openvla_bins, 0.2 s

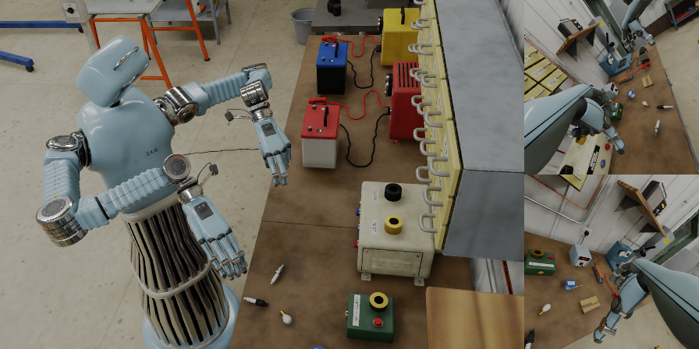R -89 197 1195, 10 74 67, 56 52 -65, 108, tips 16 23 126, 25 155 127, 7 155 127, -11 156 122, -28 156 103. L 34 -4 1424, 9 73 68, -35 -61 71, 71, tips 16 -42 128, 26 -129 127, 6 -130 127, -9 -63 72, -21 -61 63. Camera 1283, -10 -74 -67

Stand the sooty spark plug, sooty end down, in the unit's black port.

128 128 128 128 128 128 255 128 128 128 128 128 128 128 128 128 128 128 128 128 128 128 119 165 127 130 143 142 128 128 123 128 128 134 128 128 134 128 128 128 128 128 128 128
